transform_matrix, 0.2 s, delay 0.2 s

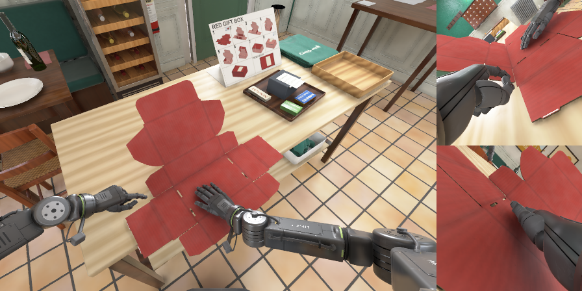R 402 23 752, 28 26 -93, 67 64 38, 17, tips 47 87 63, 22 113 88, 6 120 94, -13 113 90, -34 103 72. L 384 275 812, 13 -21 -97, -65 72 -24, 0, tips 27 -66 79, 24 -92 102, 4 -34 54, -9 -32 50, -18 -32 46. Base. Head 0 50. Camera 129 2 1418, 64 0 -77, 0 -100 0
right matrix: -0.692 0.667 0.276 0.402 0.721 0.642 0.259 0.023 -0.004 0.378 -0.926 0.752; gripper: 0.017; thumb: 0.047 0.087 0.063; index: 0.022 0.113 0.088; middle: 0.006 0.120 0.094; ring: -0.013 0.113 0.090; little: -0.034 0.103 0.072
left matrix: -0.746 -0.654 0.127 0.384 -0.665 0.718 -0.208 0.275 0.045 -0.239 -0.970 0.812; gripper: 0.000; thumb: 0.027 -0.066 0.079; index: 0.024 -0.092 0.102; middle: 0.004 -0.034 0.054; ring: -0.009 -0.032 0.050; little: -0.018 -0.032 0.046
base: 0.000 0.000 0.000
head: -0.001 0.878

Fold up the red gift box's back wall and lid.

right matrix: -0.720 0.623 0.305 0.338 0.694 0.648 0.314 -0.063 -0.002 0.438 -0.899 0.746; gripper: 0.020; thumb: 0.047 0.088 0.063; index: 0.023 0.120 0.082; middle: 0.004 0.120 0.094; ring: -0.015 0.122 0.082; little: -0.034 0.104 0.070
left matrix: -0.706 -0.701 0.099 0.393 -0.707 0.692 -0.143 0.199 0.031 -0.171 -0.985 0.808; thumb: 0.028 -0.066 0.079; index: 0.025 -0.092 0.102; little: -0.018 -0.031 0.046
